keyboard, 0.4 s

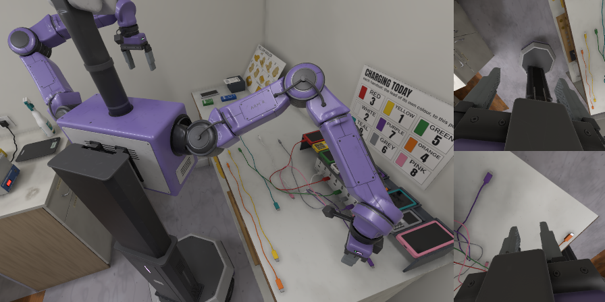R 289 668 269, 0 100 0, -51 0 -86, 36. L -384 341 928, 0 100 0, 95 0 -33, 94. Base. Camera 828, -6 67 74, 100 9 0

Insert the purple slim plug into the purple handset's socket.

R> d58 f8 w17 e17
